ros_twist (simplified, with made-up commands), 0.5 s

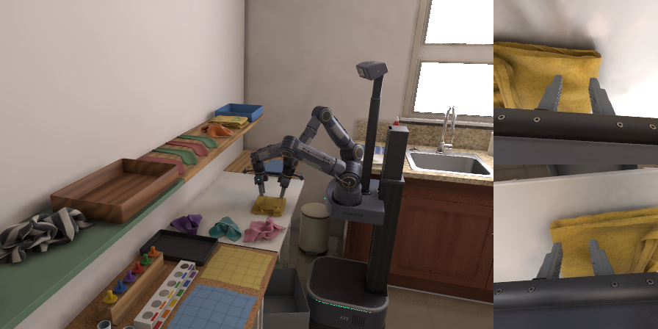R 427 73 800, 18 1 -98, -3 100 0, 37. L 546 77 799, -16 0 -99, 3 -100 0, 37. Base. Camera 70 2009 1670, 27 -90 -33, -96 -29 1

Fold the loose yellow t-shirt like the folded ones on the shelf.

right_twist: {linear: {x: -0.002, y: -0.009, z: -0.001}, angular: {x: 0.00, y: 0.00, z: 0.00}}
right_gripper: {position: 0.037}
left_twist: {linear: {x: -0.001, y: -0.010, z: -0.002}, angular: {x: 0.00, y: 0.02, z: 0.00}}
left_gripper: {position: 0.037}
cmd_vel: {linear: {x: 0.000, y: 0.000}, angular: {z: 0.000}}
